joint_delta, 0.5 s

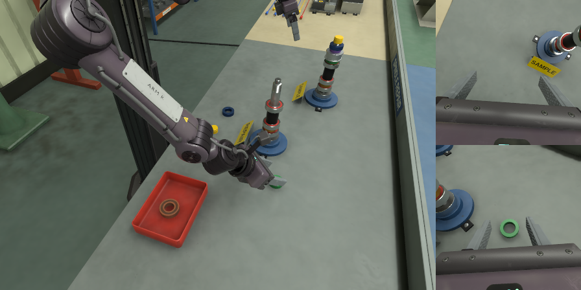R joints 50 44 -107 65 7 18 -118, 537 -191 875, 46 61 -64, 80 -60 0, 61. L joints -17 -2 9 121 49 -82 -29, 380 363 1021, 30 17 -94, 50 -87 0, 110. Torso joints 946. Base. Camera 648 -691 1477, -35 61 -71, 88 48 -1

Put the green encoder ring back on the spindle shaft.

R477455507433510518504500 L501500500499500500500500 B500500500
